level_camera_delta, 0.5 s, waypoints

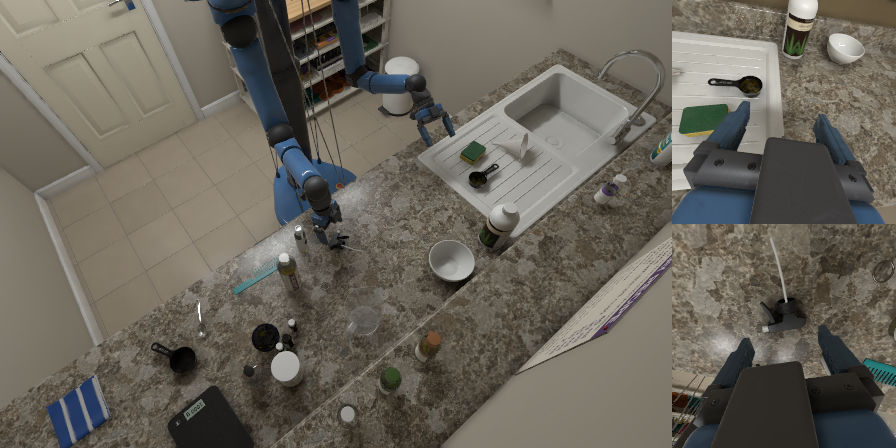R -66 1139 664, 15 99 -8, -48 0 -88, 92. L 350 1061 1009, 39 50 -77, -89 0 -46, 92. Base. Camera 1215, -4 86 52, 100 4 0

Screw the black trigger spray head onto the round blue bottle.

R503514498500500500500 L500500500 B500500500
